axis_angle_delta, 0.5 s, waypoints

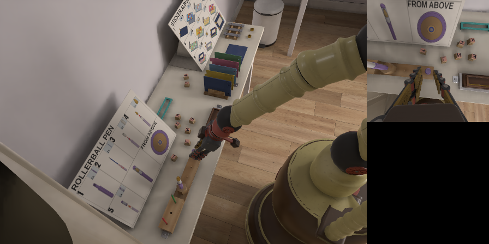R 493 179 77, 40 15 -90, 35 -94 0, 32. Camera 180 545 997, 39 -40 -83, -82 -56 -11

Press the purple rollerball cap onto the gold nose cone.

position: 1.2 0.4 -2.3; rotation: 0.68 -0.74 -0.05 0.4
